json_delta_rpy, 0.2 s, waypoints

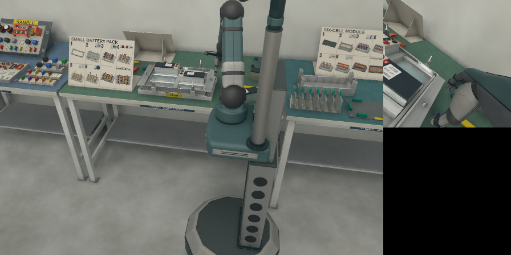R 187 -535 984, 16 -1 -99, -1 -100 0, 69, tips 15 5 125, 22 88 126, 4 89 126. Base. Camera 10 1198 1947, 15 -77 -63, -98 -18 -1

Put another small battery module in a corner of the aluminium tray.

{"arm": {"position": {"x": -0.3, "y": 0.1, "z": 0.1}, "rotation": {"roll": 0.0, "pitch": -0.1, "yaw": 0.0}, "grip": 0.72, "thumb": {"thumb_x": 0.1, "thumb_y": -0.4, "thumb_z": 0.0}, "index": {"index_x": 0.0, "index_y": 0.2, "index_z": 0.0}, "middle": {"middle_x": 0.0, "middle_y": 0.2, "middle_z": 0.0}}, "base": {"forward": -59.6, "left": 0.0, "turn_left": 0.0}}
